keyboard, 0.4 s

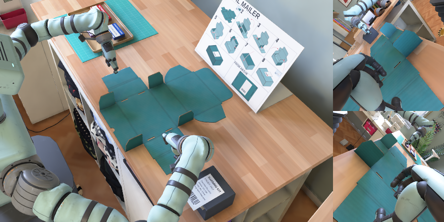R 16 1043 676, -8 99 13, -51 -15 85, 29, tips 13 11 91, 13 68 91, 5 37 63. L -215 1043 1056, 8 99 -14, -51 16 85, 29, tips 13 -11 91, 13 -68 91, 5 -37 62. Base. Camera 1108, 0 78 63, 100 0 0

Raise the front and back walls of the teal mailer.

R> d32 f41 s7 l1 x1 L> d9 f41 w31 i1
